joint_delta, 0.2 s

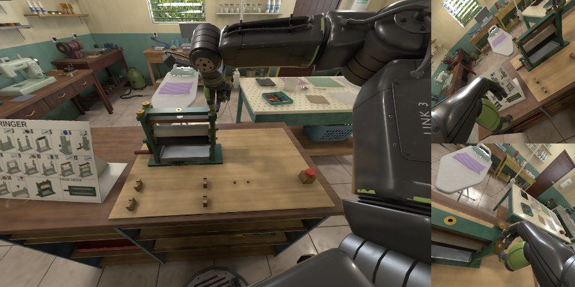R joints 131 29 -115 96 87 -86 94, 532 -163 277, 0 1 -100, 84 -54 0, 13, tips 13 37 122, 26 70 126, 5 60 124, -10 42 56, -22 42 51. L joints 131 82 -84 119 103 -94 26, 352 329 340, 0 0 -100, -97 26 0, 40, tips 14 -20 124, 24 -74 126, 7 -75 125, -10 -40 66, -22 -40 59. Torso joints 431. Base. Head -18 42. Camera 103 -27 527, 70 -24 -67, -32 -95 0

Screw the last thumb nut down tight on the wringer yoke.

R497461494469519449576487t509518492i495479493m500491496r499500500l500500500 L499500499499499501499501t500500500i500500500m500500500r500500500l500500499 B500500499
